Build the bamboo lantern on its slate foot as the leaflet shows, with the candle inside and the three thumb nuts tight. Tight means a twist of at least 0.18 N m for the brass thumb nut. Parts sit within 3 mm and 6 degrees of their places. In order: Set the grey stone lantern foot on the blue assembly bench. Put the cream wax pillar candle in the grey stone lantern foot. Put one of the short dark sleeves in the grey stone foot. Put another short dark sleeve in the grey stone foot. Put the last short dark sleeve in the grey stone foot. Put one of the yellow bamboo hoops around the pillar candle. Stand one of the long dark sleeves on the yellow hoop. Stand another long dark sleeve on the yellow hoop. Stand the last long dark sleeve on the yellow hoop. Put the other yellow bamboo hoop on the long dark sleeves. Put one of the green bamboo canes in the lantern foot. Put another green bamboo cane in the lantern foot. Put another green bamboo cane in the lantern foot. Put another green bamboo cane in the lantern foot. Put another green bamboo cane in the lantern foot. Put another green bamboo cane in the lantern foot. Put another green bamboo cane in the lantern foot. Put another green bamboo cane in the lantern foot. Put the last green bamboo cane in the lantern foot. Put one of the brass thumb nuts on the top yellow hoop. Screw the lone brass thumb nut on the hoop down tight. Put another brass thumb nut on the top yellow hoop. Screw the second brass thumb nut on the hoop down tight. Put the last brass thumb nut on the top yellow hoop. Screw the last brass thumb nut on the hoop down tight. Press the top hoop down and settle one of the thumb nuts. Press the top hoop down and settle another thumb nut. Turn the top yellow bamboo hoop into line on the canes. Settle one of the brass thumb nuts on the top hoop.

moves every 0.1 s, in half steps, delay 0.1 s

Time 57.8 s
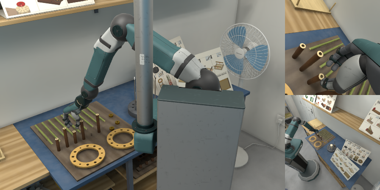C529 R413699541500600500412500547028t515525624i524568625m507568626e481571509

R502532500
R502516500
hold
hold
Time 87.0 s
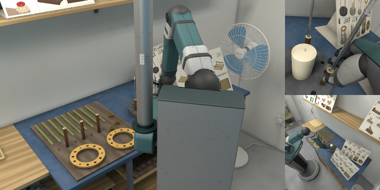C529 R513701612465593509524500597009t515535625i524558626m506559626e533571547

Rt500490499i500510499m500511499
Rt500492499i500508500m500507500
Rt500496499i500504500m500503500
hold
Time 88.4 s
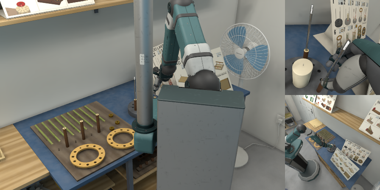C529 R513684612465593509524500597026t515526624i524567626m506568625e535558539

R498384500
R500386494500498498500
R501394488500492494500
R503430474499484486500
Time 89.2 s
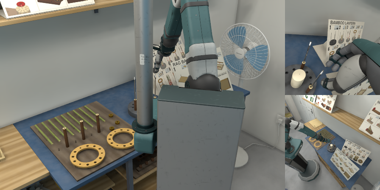C529 R515653604477597504508498600026t515526624i524567626m506568625e539538515

R508582452499470478500
R506592456499474480500
R506600462499476482500
R503596474499484488500
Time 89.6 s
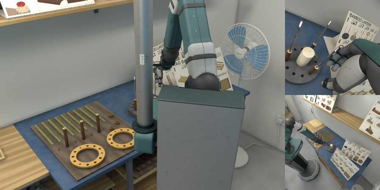C529 R517671594494600501487499599026t515526624i524567626m506568625e537542522

R501584484500490494500
R502562492
R502542498
R500520500500500500500
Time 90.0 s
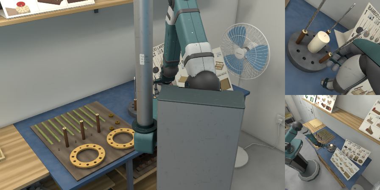C529 R518688590500600500478500598026t515526624i524567626m506568625e534553534

R500506500
hold
hold
R500494500
R500482500e500482500
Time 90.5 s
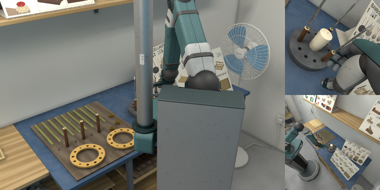C529 R518691590500600500478500598026t515526624i524567626m506568625e534555536

R500466500e500466502
R500454500e500454500
R500448500e502450494
R500450500e502452494
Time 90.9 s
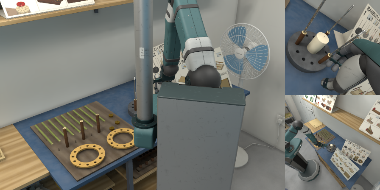C529 R518684590500600500478500598026t515526624i524567626m506568625e534548535

R500458500e500458500
R502472500e498468510
R502488500
R500498500
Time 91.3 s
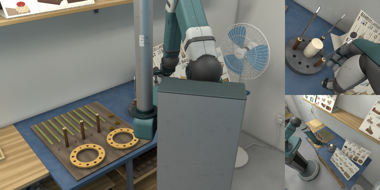C529 R518676590500600500478500598026t515526624i524567626m506568625e534539535

hold
hold
hold
R491504486500496500500
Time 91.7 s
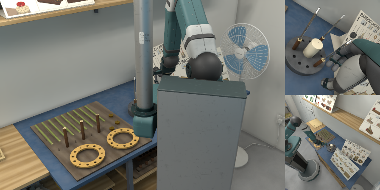C529 R518675590500600500478500598026t515526624i524567626m506568625e534539536

R481510469500494500500t501499500i500502500m500501500
R468516449500490500500
R457520436500486500500t500497500i500503500m500503500
R450524424500482500500
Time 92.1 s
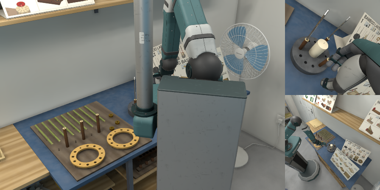C529 R514677584500600500474500597028t515525624i524569626m506568625e531539535

R444528419500480500500t500497500i500502500m500503500
R440528415500478500500i500502500
R440530413500476500500t500497500i500503500m500502500
R440528413500474500500
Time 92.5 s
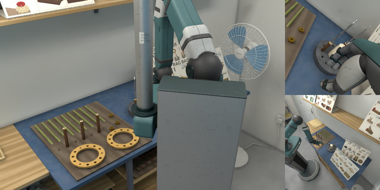C529 R504683567500600500460500592034t515523624i524571626m506572625e522542535

R440528411498474500500t500497500i500503500m500503500
R438528411498472500500
R440530413500472502500t500497500i500502500m500503500
R448530424500474502500t500498500
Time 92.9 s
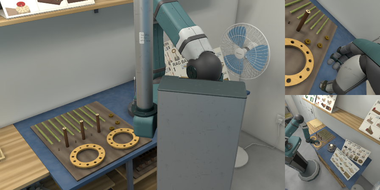C529 R492689549501600500443500582039t515520624i524575626m506574625e508548532

R466520452498484500500
hold
hold
R498500498500500502500
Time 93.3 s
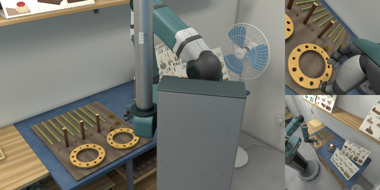C529 R485693538501600500433501574043t515518624i524576626m506576625e499553528

hold
hold
R496518498500498500500
R490538496500496500500
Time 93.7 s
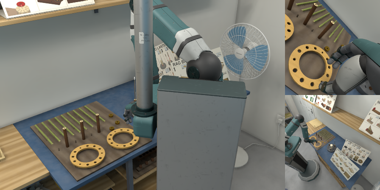C529 R484693538500600500433500574043t515518624i524576626m506576625e498553528

R484560493500494500500
R480570491500494500500
R489568488500496500500
R499558486500496500500
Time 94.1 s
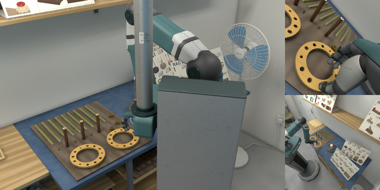C529 R481705537500600500431500572043t515518624i524576626m506576625e493565531

R505546486
R508536490
R506530494
R502524498
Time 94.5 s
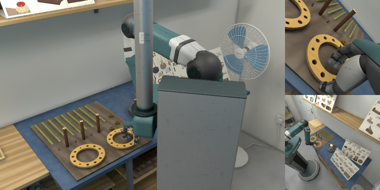C529 R482715534501600500429500571043t515518624i524576626m506576625e489577532

R500514498
hold
R500500500
Rt500506500i500493500m500494500
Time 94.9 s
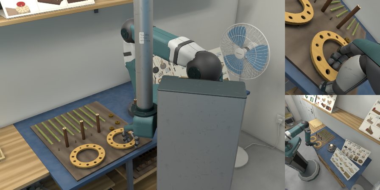C529 R482719534500600500429500571043t515518624i524576626m506576625e489581533

Rt500512500i500487500m500488500
Rt500512500i500487500m500488500
Rt500510500i500493499m500488500
Rt500497500i499500499m500498500
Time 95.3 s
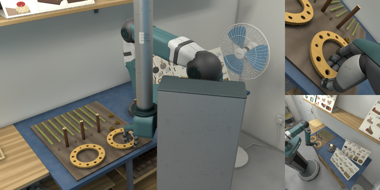C529 R482719534500600500429500571025t515526625i524566626m506565626e489581533

Rt501507498i499494498m500498498
Rt502516496i499490498m500495497
Rt502522493i499488497m500492496
Rt502521494
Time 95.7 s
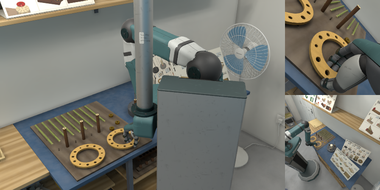C529 R482719534500600500429500571023t515526624i524565626m506564625e489581533

Rt502521494i498488497m499491497
hold
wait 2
R498486504
R496472508
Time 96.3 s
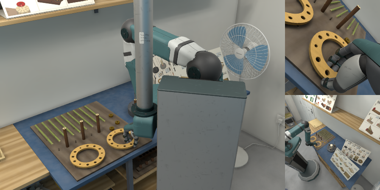C529 R482719534500600500429500571023t514526624i525564626m506564625e489581533

R495462514500502500500
R493454520
R491444524500504500500
R491432522
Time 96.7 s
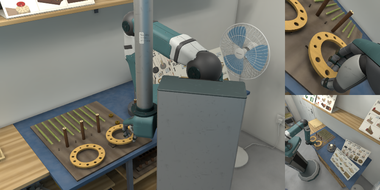C529 R481711537500600500430500571023t514526624i525564626m506564625e491572532

R495414514
R498400506
R502392504
R504392508500502500500
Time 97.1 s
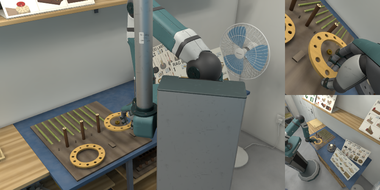C529 R479694540500600500431500572023t514526624i525564626m506564625e497553527

R509398522500508500500
R514404539500512500500
R523416561500516500500
R530430577500520500500
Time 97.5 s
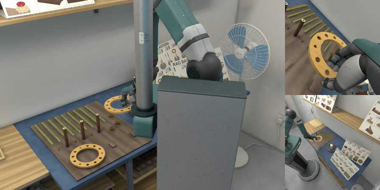C529 R481672545500600500435500576023t514526624i525564626m506564625e511532516

R534446588500522500500
R534456594500522500500
R537458598500522500500
R541460598502520500500
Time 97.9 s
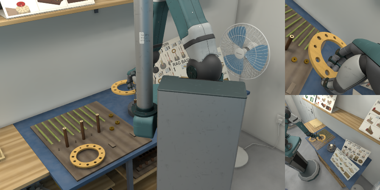C529 R487659562500600499447500585023t514526624i525564626m506564625e523524513

R541460598502518500500
R541460598500518500500
R541460598500518500500
R538466594502516500500t504521494i498487496
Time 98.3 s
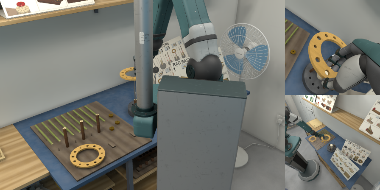C529 R494651582500600499460501592023t514526624i525564626m506564625e529524515

R534490580502512500500
R527516563502510500500
R518532539
R509534516
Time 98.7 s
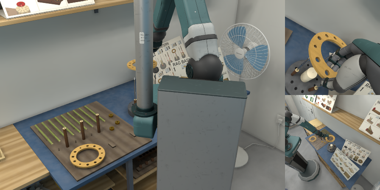C529 R501648599499600499469501595023t515526624i525564626m506564625e531527521

R504520502
hold
hold
R502500500
